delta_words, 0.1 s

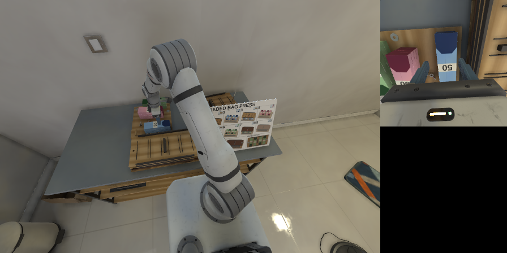R -200 647 549, 0 100 0, 20 0 -98, 67. Base. Head -10 53. Camera 755, 0 80 60, 100 0 0

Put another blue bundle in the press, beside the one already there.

R left 21 down 19 near 12 cw 1 B500500500
